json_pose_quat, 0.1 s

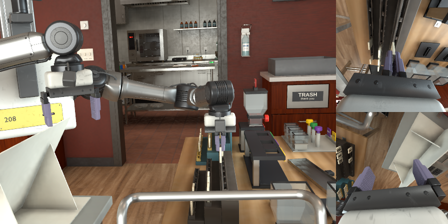R 552 45 358, 0 0 -100, 0 -100 0, 94. L 463 515 182, 1 0 -100, 57 82 0, 5. Base. Camera 1329 -110 508, -87 45 -19, 46 89 -5
{"right": {"position": [0.552, 0.045, 0.358], "rotation": [0.000, -1.000, 0.000, 0.000], "gripper": 0.094}, "left": {"position": [0.463, 0.515, 0.182], "rotation": [0.002, 0.298, 0.955, 0.001], "gripper": 0.005}, "base": [0.000, 0.000, 0.000]}

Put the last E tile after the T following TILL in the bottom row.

{"right": {"position": [0.552, 0.045, 0.357]}, "left": {"position": [0.430, 0.516, 0.185], "rotation": [0.002, 0.298, 0.954, 0.001], "gripper": 0.000}}
